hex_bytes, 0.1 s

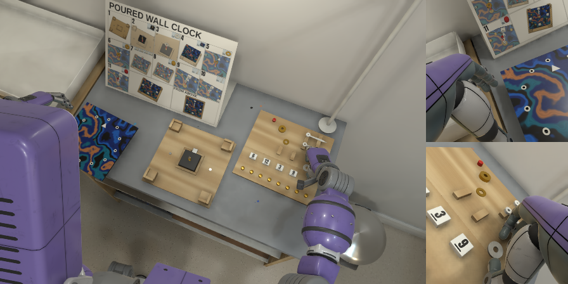R 304 1027 339, 0 100 0, 5 0 100, 19, tips 17 23 106, 17 71 108, 6 44 74, -10 41 66. L -478 958 477, 23 97 -13, -43 -2 -90, 89, tips 15 5 125, 21 -99 125, 4 -99 125, -12 -100 122. Base. Camera 1033, 0 92 38, 100 0 0

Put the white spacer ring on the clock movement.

800800800800800800CBD80080080080080080080080080080080080080080080080080080011B800800800800800800800800800800800800800800800
